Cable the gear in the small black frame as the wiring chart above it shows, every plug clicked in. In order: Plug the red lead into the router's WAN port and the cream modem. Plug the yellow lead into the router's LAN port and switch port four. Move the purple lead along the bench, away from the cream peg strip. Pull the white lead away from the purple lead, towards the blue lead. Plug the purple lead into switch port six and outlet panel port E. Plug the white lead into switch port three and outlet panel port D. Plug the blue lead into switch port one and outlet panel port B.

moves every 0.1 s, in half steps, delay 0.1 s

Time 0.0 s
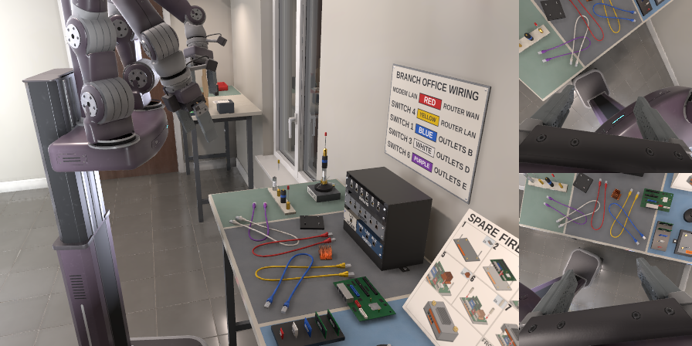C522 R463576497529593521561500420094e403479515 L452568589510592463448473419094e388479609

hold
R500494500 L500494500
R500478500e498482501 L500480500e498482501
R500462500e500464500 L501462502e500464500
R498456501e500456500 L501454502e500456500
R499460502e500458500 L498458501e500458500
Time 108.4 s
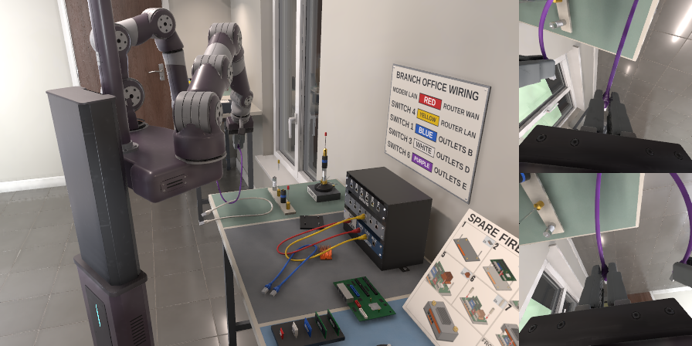C522 R474632641488592538404500471012e473527574 L447632637526584548409538483012e420516596

hold
hold
hold
hold
hold
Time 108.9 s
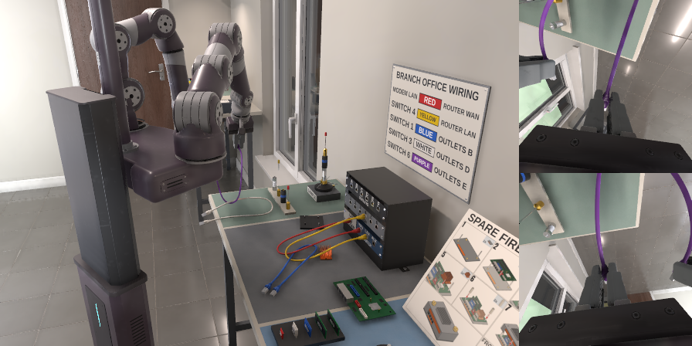C522 R474632641488592538404500471012e473527574 L447632637526584548409538483012e420516596

hold
R500522500 L499520504500498500500
R503548503 L498544513500496500500
R505568509 L497560519499496498500
R505576509501502498500 L498568521499496498500
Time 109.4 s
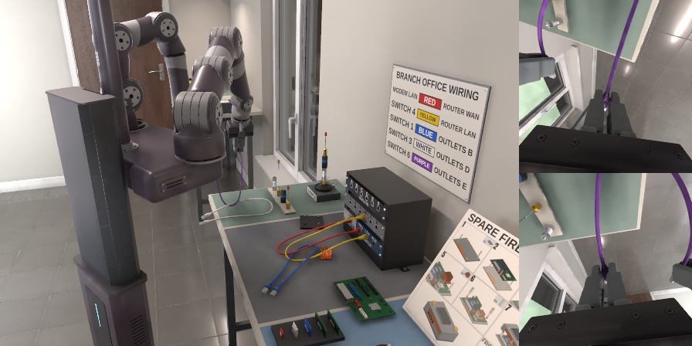C522 R474637642488592537404499471012e474532576 L447637638525584548409537482012e422521599

R504580507 L497574519499494498500
R504578507 L497572518501494498500
R503570503 L496564514501496498500
R504558501502502499500 L498554509502496499500
R504548499 L500544506
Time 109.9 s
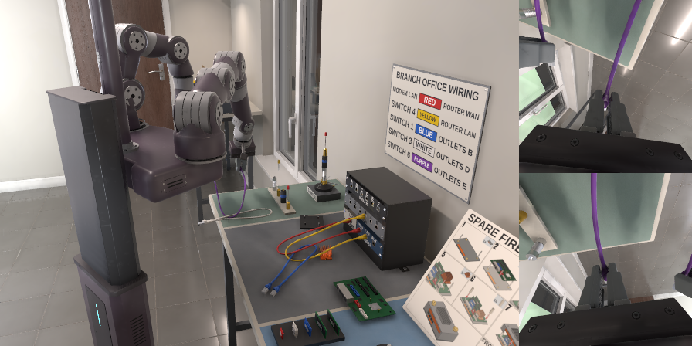C522 R476658645490592537404500472012e475550582 L446656644524584549411539477012e427539609

R506540498 L499538504500498500500
R505538496 L501536502499498498500
R505540495 L501536502
R505540495500502500500 L500536500501498498500
R505538495 L502536499
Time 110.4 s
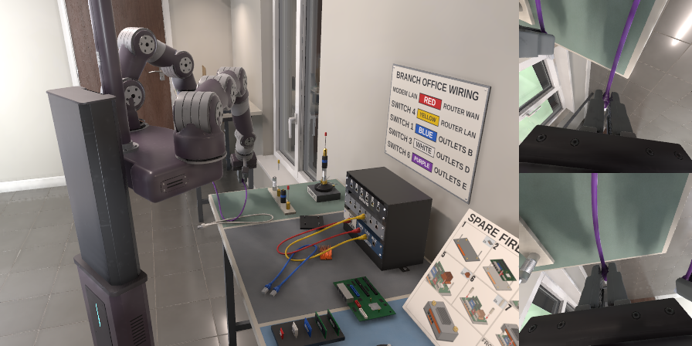C522 R477670645490592538404501473012e476561583 L446668646523583550411539476012e429550612

R507536494 L502536499500498500500
R506538492 L502536499500498500500
R504534493 L502534499
R505530495500502500514 L501530498499498498500
R503518497 L499516498
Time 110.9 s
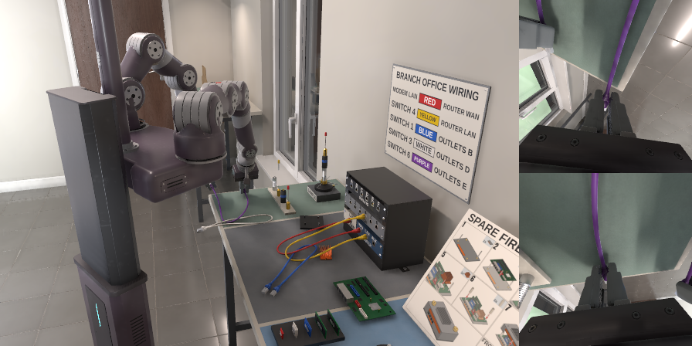C522 R478681644490592538404500474012e477571583 L447678647523583551412540474012e431561614

hold
R499496496502500499500
R499492496
R501470496
R501442496
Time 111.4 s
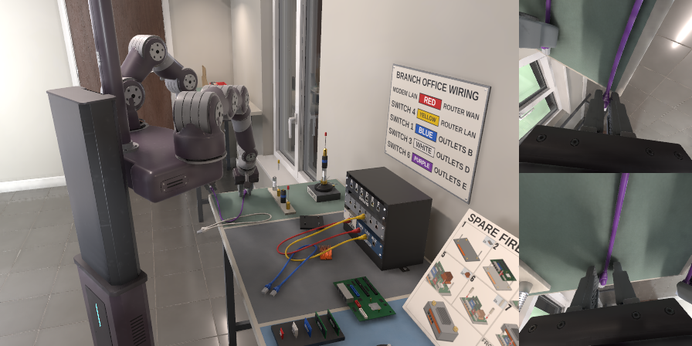C522 R479684644491592538403501475026e477574583 L447681647523583550413541473012e431563614

R504420484500502500500
R507412467498506501506
R514426446498512501500
R517446429498516501500
R520460417498518501500
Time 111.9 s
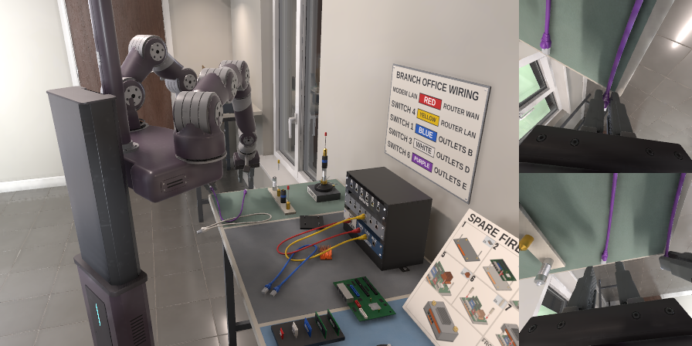C522 R481664637493592539402501481032e478549579 L447681647523583550413541473012e431563614

R523464412498518501500
R525470406498520501500
R526474401496522501500
R525482399496524501500
R528492401498524501500
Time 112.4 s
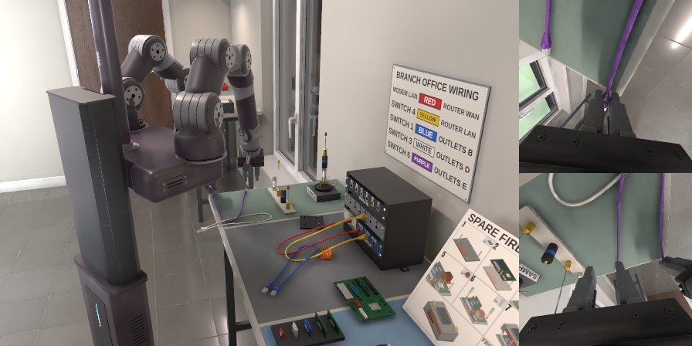C522 R488656617499592539400500497032e480541565 L447681647523583550413541473012e431563614

R530498400498522501500
R528502401498522501500
R523502412498522499500
R519502428498518499500
R512502455498510501500
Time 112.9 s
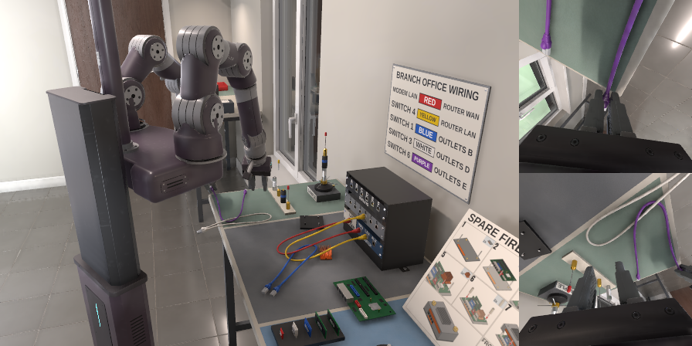C522 R496655592507592538402500518032e480539544 L447681647523583550413541473012e431563614

R505500480498504501500
hold
hold
hold
hold
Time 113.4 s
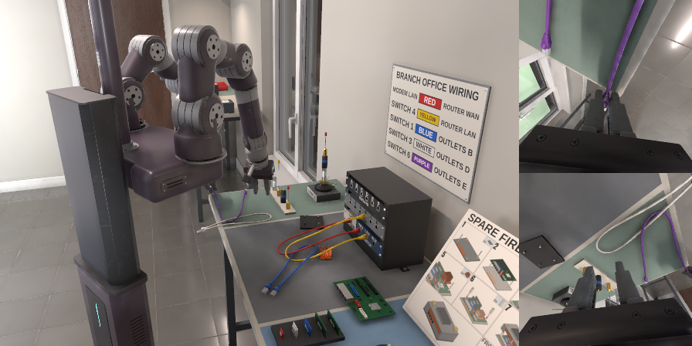C522 R498656587508593536403500523032e480539541 L447681647523583550413541473012e431563614

hold
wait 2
R499500498
R500502500 L500498500
hold
hold
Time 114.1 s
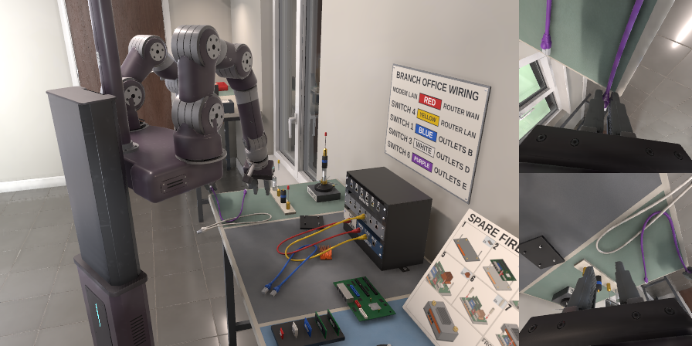C522 R498656587508593536403500523032e480539541 L447681647523583550413541473012e431563614

R499498498
hold
hold
R499498498
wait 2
B500501499
R501498498 L499498496 B499502498
R502498499500498500500 L499500496502498499500 B499504496
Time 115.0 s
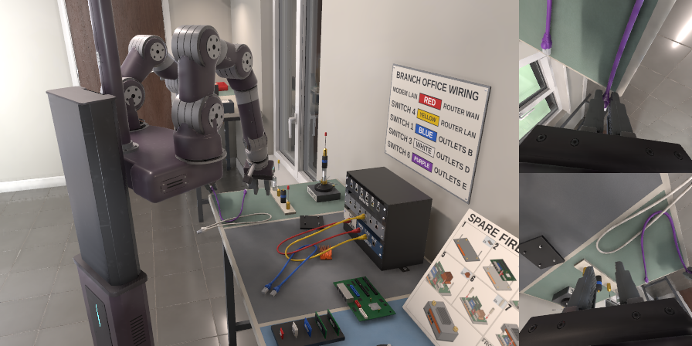C522 R498656587508593536403500523032e480539541 L447681647523583550413541473012e431563614

R504498499 L498500494502496499500 B499506494
R504498501500496500500 L498498494500496500500 B499508492
R506500500500496500500 L498498494 B498509491
R506500500500496500500 L498498494500496500500 B497510489
R508498500500496500500 L497498490500494500500 B497511488
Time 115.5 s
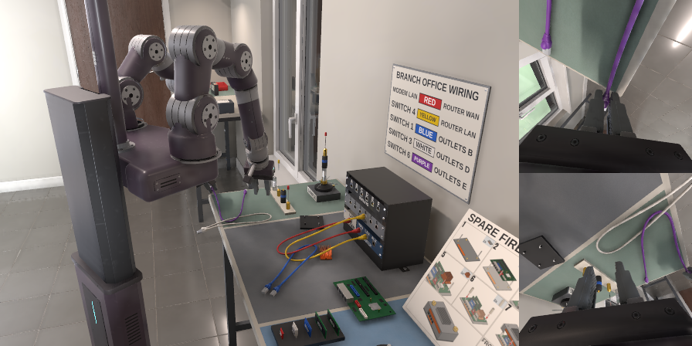C522 R498656587508593536403500523032e480539543 L447681647523583551413541474012e431564615

R508498498500494500500 L497498490500494500500 B497512487
R511498501500494500500 L497498490500494500500 B497514486
R511498501500494500500 L499498490500494500500 B497515485
R511498501500494500500 L499500490500494500500 B497515484
R511498501499494498500 L497500490500494500500 B497515484
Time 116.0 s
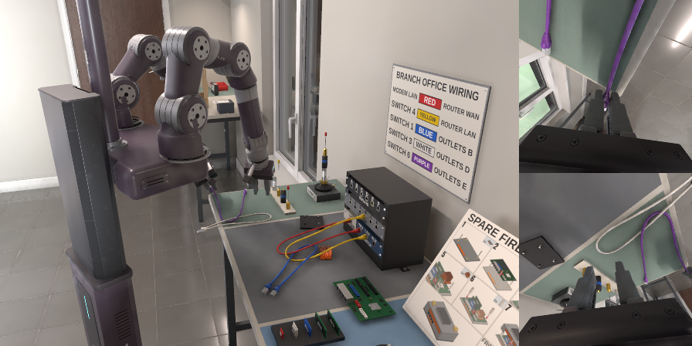C522 R498656587508593536403499522032e478538545 L447681647523583551413541473012e432563615

R513498501500494500500 L499498488500494500500 B497516483
R513498501502492499500 L499498488500494500500 B496516483
R513500501500492500500 L499498488500494500500 B496516483
R513498501500494500500 L497498488500492500500 B497516483
R513498501500494500500 L499498490500492500500 B497516484
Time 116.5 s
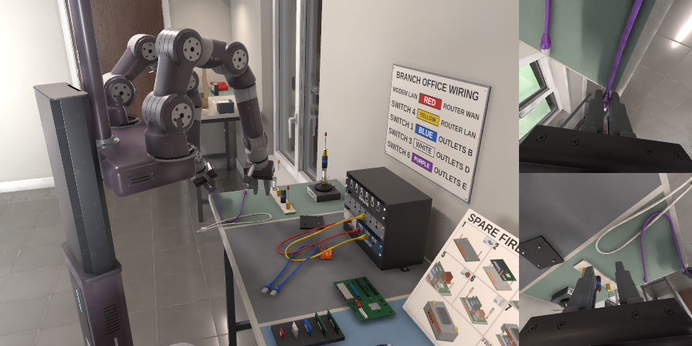C522 R498656587508593536403500522032e477538548 L447681647523583551413541473012e432563616

R513498501500494500500 L499500490500494500500 B497515484
R510498499500494500500 L499498490500494500500 B497514485
R510498499 L499498490 B497513486
R508500500500496500500 L499498490500496500500 B497513487
R508498500499494498500 L497498490500494500500 B497512488
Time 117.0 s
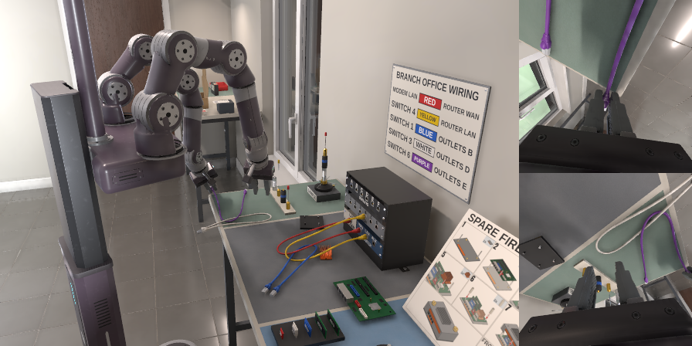C522 R498656587508593536403499523032e475538549 L447681647523583551412540474012e432563616

R506498500 L498498494 B498510490
R506498500502496499500 L498498494500496500500 B498508491
R506498500 L498498494 B498507492
R504498499500498500500 L498498494 B499506494
R501498498 B499504496
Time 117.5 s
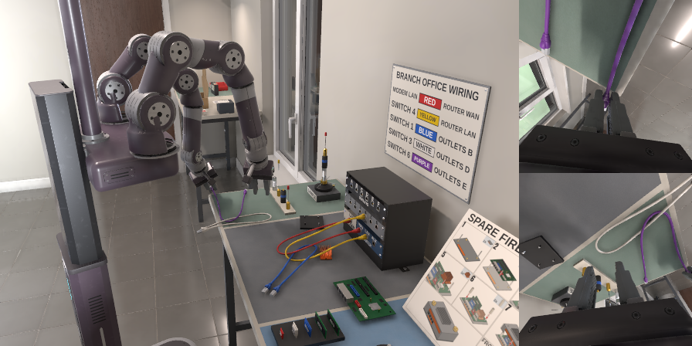C522 R498656587508593536403500523032e474538550 L447681647523583551412540473012e432563617

L499500498500498500500
hold
hold
hold
hold
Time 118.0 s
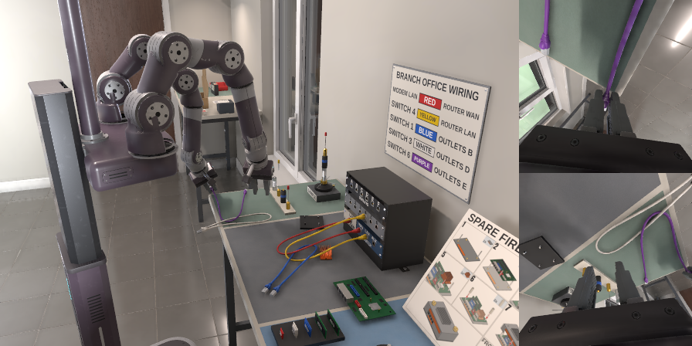C522 R498656587509593536403500523032e474538551 L447681647523583551412540473012e432564617

hold
R502506508502490499492
R507516517502480499500
R512522521502474499500
R513522525504472501500
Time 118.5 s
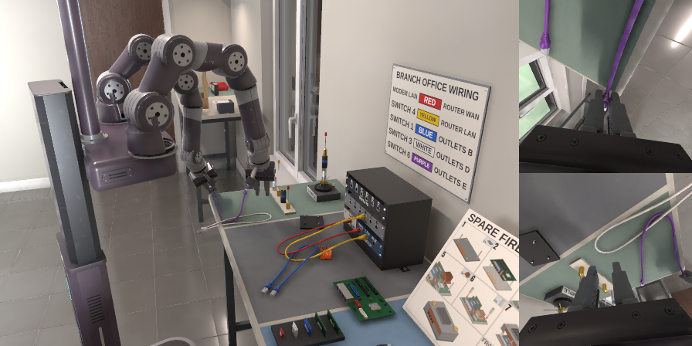C522 R499658589505593537401500513024e476540552 L447681647523583551412540473012e432564617

R513524525504470501500
R513524523504470499500
R513524523504470499500
R513524525504470499500
R513534523504472501500
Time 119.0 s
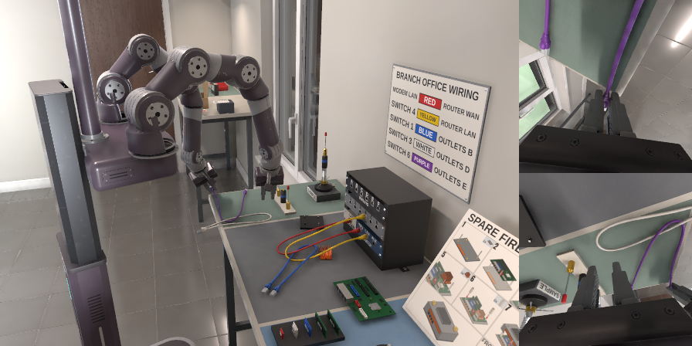C522 R503665596493591540401500485024e484548556 L447681647523583551412540473012e432563617

R512544520504474499500
R506548513502484499500
R502542506502494499500
R498524501
hold
